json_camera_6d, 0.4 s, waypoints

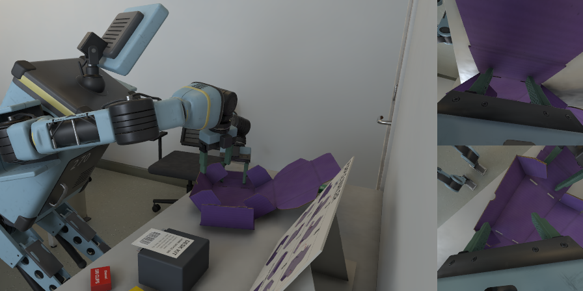R -9 59 1117, -8 89 45, 76 -24 61, 88. L 52 124 1297, -10 96 -27, 99 7 -13, 70. Base. Camera 510, 4 -96 -29
{"right": {"position": [-0.009, 0.059, 1.117], "rotation": [-0.647, -0.389, 0.656, 0.759, -0.238, 0.606], "gripper": 0.088}, "left": {"position": [0.052, 0.124, 1.297], "rotation": [0.100, 0.280, 0.955, 0.989, 0.073, -0.125], "gripper": 0.070}, "base": [0.000, 0.000, 0.000]}

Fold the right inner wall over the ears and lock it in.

{"right": {"position": [-0.037, 0.075, 1.137], "rotation": [-0.061, -0.581, 0.812, 0.998, -0.015, 0.064], "gripper": 0.077}, "left": {"position": [0.049, 0.133, 1.297], "rotation": [0.097, 0.275, 0.956, 0.989, 0.083, -0.124], "gripper": 0.070}, "base": [0.000, 0.000, 0.000]}
